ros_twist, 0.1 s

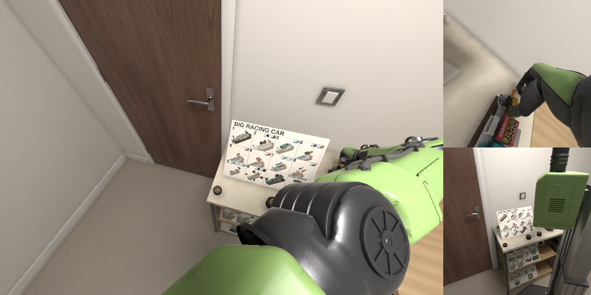R 85 -778 96, -13 -9 -99, 59 -81 -1, 29, tips 15 16 124, 15 76 125, 6 43 74, -10 40 66. Base. Head -38 52. Camera 109 -46 782, 49 -38 -79, -61 -79 0

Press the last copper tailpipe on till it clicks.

twist: {linear: {x: -0.012, y: 0.017, z: -0.002}, angular: {x: 0.01, y: 0.02, z: -0.04}}
gripper: {position: 0.013}
thumb: {thumb_x: 0.001, thumb_y: 0.014, thumb_z: 0.001}
index: {index_x: 0.000, index_y: -0.021, index_z: 0.001}
middle: {middle_x: 0.000, middle_y: 0.000, middle_z: 0.000}
ring: {ring_x: 0.000, ring_y: 0.000, ring_z: 0.000}
cmd_vel: {linear: {x: 0.000, y: 0.000}, angular: {z: 0.00}}
head: {pan: 0.00, tilt: 0.00}
